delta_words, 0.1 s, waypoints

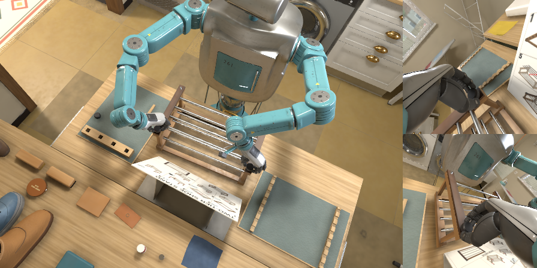R -123 1069 528, 0 100 1, 93 0 37, 21, tips 15 30 123, 24 66 125, 6 66 124. L 244 1067 372, -1 100 0, -88 0 47, 23, tips 15 -28 124, 24 -65 125, 6 -66 125. Base. Camera 1271, 5 90 43, 100 -5 0

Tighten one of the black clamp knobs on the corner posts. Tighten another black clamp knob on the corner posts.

R up 1 cw 10 close 15t503522492i498488496m500490496 L up 1 cw 10 close 15t501486496i499507498m500505498 B500500500
